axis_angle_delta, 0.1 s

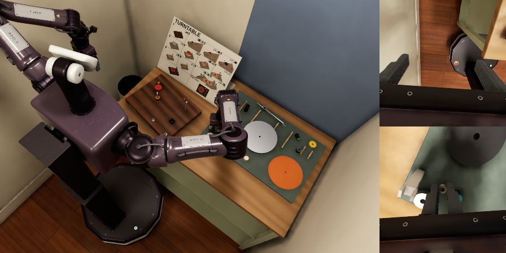R 498 -314 40, 0 0 -100, 56 -83 0, 13. L 328 366 191, 0 0 -100, 0 -100 0, 110. Base. Camera -157 -527 1293, 41 24 -88, 60 -80 6

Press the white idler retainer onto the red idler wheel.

right position: 0.0 0.4 4.7; rotation: -0.62 0.78 0.02 0.2; gripper: 0.6
left position: -0.1 0.0 0.0; rotation: 0.04 -1.00 0.00 0.1
base: 0.0 0.0 0.0
